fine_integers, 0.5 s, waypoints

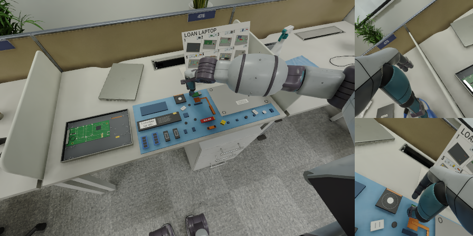R 705 -248 823, 0 0 -100, 100 -5 0, 13, tips 21 34 153, 23 82 155, 9 54 93. L 642 580 1023, 0 0 -100, -100 0 0, 119, tips 21 13 152, 30 -130 154, 6 -130 154. Base. Head -17 58. Camera 182 -20 1429, 51 -15 -85, -29 -96 0
70545,-24835,82333,-22766,-21619,-34,1297,2112,3441,15323,2288,8153,15515,871,5403,9298,64159,57988,102339,-22210,22211,-28,11900,2138,1349,15195,2995,-12957,15361,580,-13009,15449,0,0,0,-2896,10086

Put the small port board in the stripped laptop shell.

71385,-31831,80364,-22865,-21504,-29,1376,2097,3365,15367,2251,8217,15516,869,5404,9312,64169,58006,102306,-22218,22206,-1,11900,2138,1349,15195,2994,-12957,15361,580,-13008,15449,1,-2,0,-2889,10086
